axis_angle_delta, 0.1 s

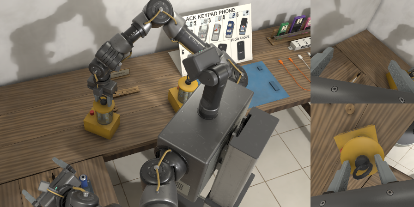R 490 4 194, 0 0 -100, -99 -14 0, 48. L 335 471 413, 90 -16 -40, -8 -97 21, 110. Base. Camera -173 770 1405, 31 -56 -77, -84 -55 7

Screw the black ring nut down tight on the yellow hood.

right position: 0.0 0.0 0.0; rotation: 0.00 0.00 1.00 29.5
left position: 0.0 0.0 0.0
base: 0.0 0.0 0.0
